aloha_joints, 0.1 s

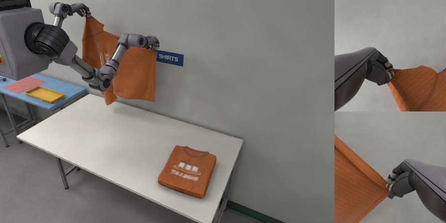R joints 35 0 91 0 -55 1, 726 -271 1414, 56 0 -83, 83 -1 56, 0, tips 16 45 122, 22 60 125, 5 59 125, -11 54 121, -30 55 109. L joints 46 3 99 15 -65 -7, 725 243 1564, 67 -13 -73, -71 15 -69, 0, tips 16 -48 120, 21 -59 126, 5 -58 126, -11 -52 121, -29 -53 109. Torso joints 800. Base. Camera -598 -1054 1900, 76 38 -53, 46 -89 2
[0.806, 0.045, 1.722, 0.257, -1.137, -0.123, 0.00, 0.016, -0.048, 0.120, 0.021, -0.059, 0.126, 0.005, -0.058, 0.126, -0.011, -0.052, 0.121, -0.029, -0.053, 0.109, 0.614, -0.001, 1.586, -0.007, -0.955, 0.009, 0.00, 0.016, 0.045, 0.122, 0.022, 0.060, 0.125, 0.005, 0.059, 0.125, -0.011, 0.054, 0.121, -0.030, 0.055, 0.109, 0.800, 0.000, 0.000, 0.000]

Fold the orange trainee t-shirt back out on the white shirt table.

[0.806, 0.045, 1.722, 0.257, -1.138, -0.123, 0.00, 0.019, -0.066, 0.111, 0.019, -0.040, 0.118, 0.005, -0.050, 0.122, -0.011, -0.052, 0.121, -0.030, -0.053, 0.109, 0.614, 0.000, 1.587, -0.007, -0.955, 0.009, 0.00, 0.019, 0.066, 0.111, 0.021, 0.043, 0.119, 0.005, 0.050, 0.121, -0.011, 0.053, 0.121, -0.030, 0.055, 0.109, 0.800, 0.000, 0.000, 0.000]
